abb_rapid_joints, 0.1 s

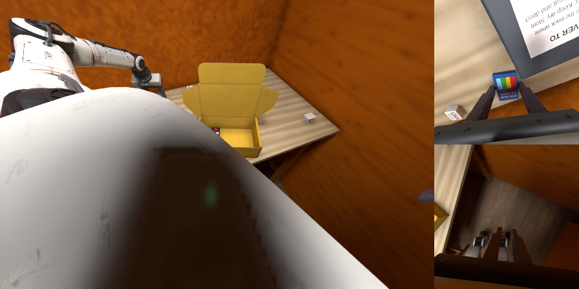R joints 110 36 -95 96 -73 95 66, 461 -157 1073, 0 0 -100, -9 -100 0, 24. L joints 42 92 -80 60 104 -38 20, 309 804 821, 23 29 -93, -79 61 0, 62. Torso joints 387. Base. Head 50 55. Camera 116 55 1345, 37 44 -82, 77 -64 0
T_ROB_R: MoveAbsJ [110.2,36.0,-95.1,96.4,-73.1,94.9,65.7], vmax, fine, tool0;
T_ROB_R: g_MoveTo 24.5;
T_ROB_L: MoveAbsJ [42.1,92.4,-79.8,60.2,104.1,-38.1,19.9], vmax, fine, tool0;
T_ROB_L: g_MoveTo 62.1;
Set_torso [387.2];
Set_base [0.0,0.0,0.0];
Set_head [49.9,55.1];

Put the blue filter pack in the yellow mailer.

T_ROB_L: MoveAbsJ [42.0,92.4,-79.7,60.3,104.1,-38.1,20.0], vmax, fine, tool0;
T_ROB_L: g_MoveTo 60.6;
Set_base [0.3,0.2,0.0];
